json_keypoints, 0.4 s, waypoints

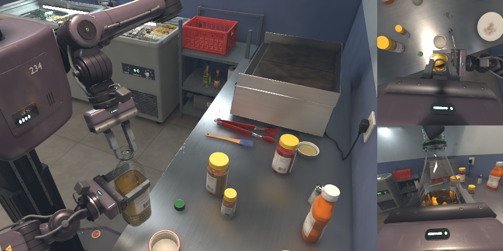R 383 35 1108, 33 94 0, 94 -33 0, 79. L 380 20 1217, 37 -16 -91, -39 -92 0, 31. Camera 725 -379 1693, -32 72 -62, 91 41 1
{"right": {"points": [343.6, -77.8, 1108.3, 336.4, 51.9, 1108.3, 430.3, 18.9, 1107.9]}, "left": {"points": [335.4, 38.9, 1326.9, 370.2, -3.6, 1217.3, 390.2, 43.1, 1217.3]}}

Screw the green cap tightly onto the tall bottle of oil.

{"right": {"points": [343.6, -78.0, 1108.8, 339.0, 50.9, 1109.0, 428.1, 19.5, 1108.5]}, "left": {"points": [335.2, 38.9, 1326.1, 363.6, -18.9, 1216.5, 396.7, 58.1, 1216.6]}}
